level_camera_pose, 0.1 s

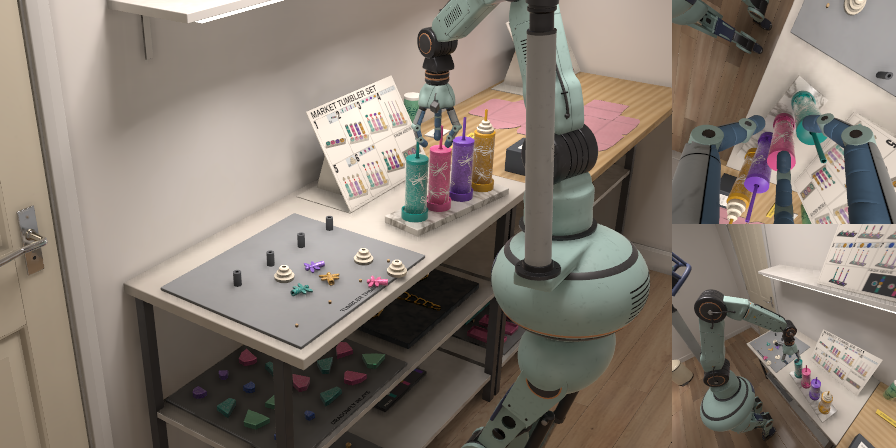R 249 800 2108, 4 100 -1, -78 4 63, 49, tips 0 -33 146, 28 16 146, -28 16 146. Base. Camera 1057, 0 44 90, 100 0 0
R562700777504600499422504563049t500500500i500500500m500500500 B500500500

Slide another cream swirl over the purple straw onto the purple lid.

R553706766503600498414503550049m500501500
